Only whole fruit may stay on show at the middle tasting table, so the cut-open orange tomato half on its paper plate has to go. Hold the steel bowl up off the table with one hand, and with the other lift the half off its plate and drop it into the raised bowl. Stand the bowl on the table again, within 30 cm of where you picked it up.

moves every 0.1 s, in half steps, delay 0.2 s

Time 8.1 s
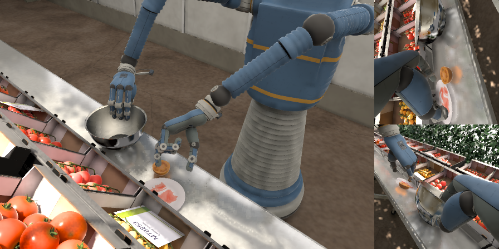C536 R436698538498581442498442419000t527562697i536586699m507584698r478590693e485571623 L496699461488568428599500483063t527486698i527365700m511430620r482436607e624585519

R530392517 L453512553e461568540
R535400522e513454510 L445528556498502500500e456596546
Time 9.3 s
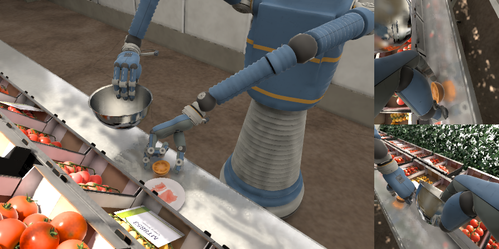C536 R443674542498582442498442419000t527562697i536586699m507584698r478591693e492547629 L483711469488568428599499483063t527486698i527365700m511430620r482436607e617606527

hold
hold
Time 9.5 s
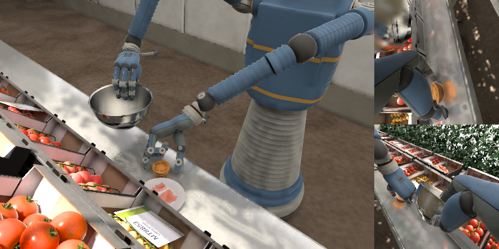C536 R443674542498581442498442419000t527562697i536586699m507584698r478591693e492547629 L483711469488568428599499483063t527486698i527365700m511430620r482436607e617606527

Lt500497499i500505500
Lt500496499
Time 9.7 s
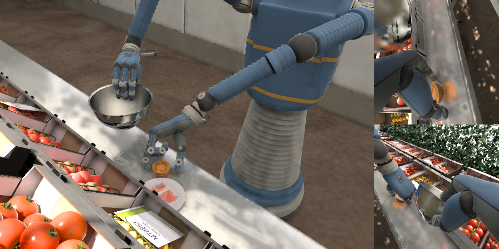C536 R443674542498581441498441419000t527562697i536586699m507584698r478591693e492547629 L483711469488568428599500483063t527486698i527365700m511430620r482436607e617606527

Lt500496500i500505500
Lt500495500i500505500
